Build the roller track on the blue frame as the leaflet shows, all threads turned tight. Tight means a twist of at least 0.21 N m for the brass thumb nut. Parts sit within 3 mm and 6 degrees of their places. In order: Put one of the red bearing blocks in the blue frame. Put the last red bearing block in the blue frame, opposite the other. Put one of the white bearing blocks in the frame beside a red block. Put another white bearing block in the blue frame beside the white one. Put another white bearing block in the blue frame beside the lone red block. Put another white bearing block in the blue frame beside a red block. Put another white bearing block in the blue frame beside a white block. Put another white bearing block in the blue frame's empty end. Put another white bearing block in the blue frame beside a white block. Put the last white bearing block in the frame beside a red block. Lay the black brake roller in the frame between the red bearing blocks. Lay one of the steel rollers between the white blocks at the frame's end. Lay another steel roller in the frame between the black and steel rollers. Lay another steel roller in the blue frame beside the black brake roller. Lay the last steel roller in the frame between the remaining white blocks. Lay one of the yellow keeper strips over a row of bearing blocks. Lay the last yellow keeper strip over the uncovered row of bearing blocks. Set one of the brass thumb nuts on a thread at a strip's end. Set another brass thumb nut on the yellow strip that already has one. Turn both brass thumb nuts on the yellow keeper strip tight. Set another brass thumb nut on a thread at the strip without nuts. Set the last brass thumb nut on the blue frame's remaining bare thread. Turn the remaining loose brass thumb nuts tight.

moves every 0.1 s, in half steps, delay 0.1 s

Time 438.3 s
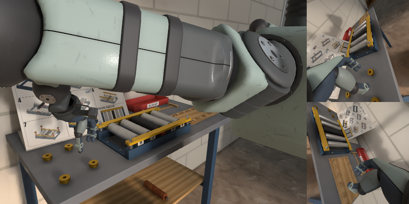C517 R570550485500600500406500534031t513518604i520561605m506561605r492534555e654514461 L455574381500600499480499402047t513491604i520431605m505431605r492466555e468502296

L511552526501538499500
L506550511500518500500
L503540503501506501500
L501532499
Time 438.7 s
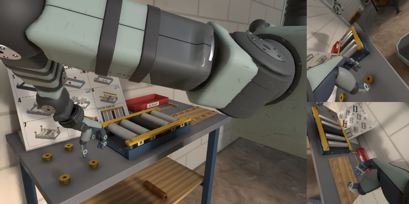C517 R570550485500600500406500534031t513518604i520561605m506561605r492534555e655514461 L457585388500600499450499413047t513491604i520431605m505431605r492466555e462500312

L501526496
L500516497500500500500
hold
hold
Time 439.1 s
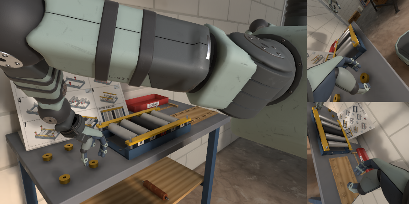C517 R570550485500600500406500534031t513518604i520561605m506561605r492534555e655514461 L457590388500600500450500413047t513491604i520431605m505431605r492466555e462502313

hold
hold
L499508499t500496500i500503500m500503500
L494516500t500492500i500507500m500507500
L496520501t500489500i500510500m500510500
